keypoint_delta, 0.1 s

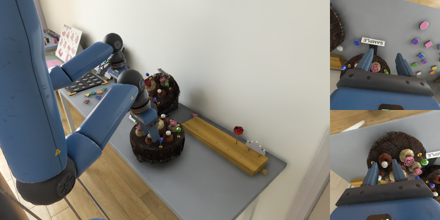R -59 491 608, 20 97 17, -64 0 77, 40. L -197 473 887, 5 100 4, -64 0 77, 63. Camera 620, -1 54 84, 100 2 0

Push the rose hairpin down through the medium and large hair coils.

R502487501 L500500500500500500500500500
